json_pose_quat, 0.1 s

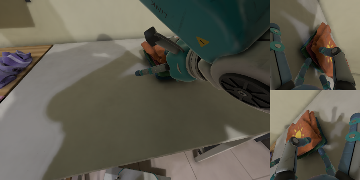R 469 -186 97, 78 37 -51, -45 -24 -86, 30, tips 0 -22 123, 96 0 108, 0 22 123, -96 0 108. L 425 -46 97, 84 21 -50, 39 40 83, 31, tips 0 22 123, 96 0 109, 0 -22 123, -96 0 109. Base. Head 9 46. Camera 157 12 244, 69 10 -72, 15 -99 0
{"right": {"position": [0.469, -0.186, 0.097], "rotation": [0.416, -0.739, 0.457, -0.270], "gripper": 0.030, "thumb": [0.000, -0.022, 0.123], "index": [0.096, 0.000, 0.108], "middle": [0.000, 0.022, 0.123], "ring": [-0.096, 0.000, 0.108]}, "left": {"position": [0.425, -0.046, 0.097], "rotation": [0.362, 0.426, 0.754, 0.344], "gripper": 0.031, "thumb": [0.000, 0.022, 0.123], "index": [0.096, 0.000, 0.109], "middle": [0.000, -0.022, 0.123], "ring": [-0.096, 0.000, 0.109]}, "base": [0.000, 0.000, 0.000], "head": [0.151, 0.799]}

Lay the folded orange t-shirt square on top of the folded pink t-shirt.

{"right": {"position": [0.464, -0.191, 0.099], "rotation": [0.400, -0.747, 0.464, -0.258], "index": [0.095, 0.000, 0.109]}, "left": {"position": [0.418, -0.045, 0.099], "rotation": [0.349, 0.430, 0.765, 0.329], "index": [0.096, 0.000, 0.108], "ring": [-0.096, 0.000, 0.108]}}
